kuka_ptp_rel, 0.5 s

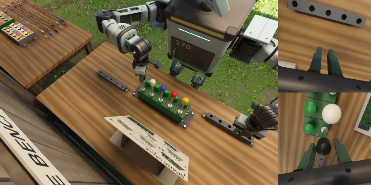R joints 112 38 -86 117 97 -94 146, 401 -133 235, -1 1 -100, 91 41 0, 42. L joints 95 82 -79 121 88 -89 38, 374 408 171, 0 -1 -100, 1 100 -1, 14. Torso joints 472. Base. Camera 811 170 904, -41 -33 -85, -59 81 -3

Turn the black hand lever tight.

R: PTP_REL {A1 7.20, A2 4.00, A3 6.96, A4 1.34, A5 10.70, A6 -7.59, A7 -0.21}
L: PTP_REL {A1 0.05, A2 -0.06, A3 0.03, A4 0.14, A5 -0.01, A6 -0.09, A7 0.19}
